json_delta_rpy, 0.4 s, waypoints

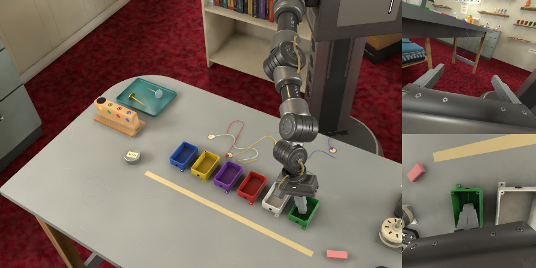R 759 -351 870, 27 18 -95, -43 -86 -29, 0. L 474 138 745, -14 -98 -13, -99 14 -3, 110. Camera 1514 -609 2062, -68 -2 -73, 7 99 -8

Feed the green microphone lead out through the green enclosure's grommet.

{"right": {"position": {"x": 2.3, "y": -0.8, "z": -0.4}, "rotation": {"roll": -0.6, "pitch": -0.4, "yaw": 0.0}}}
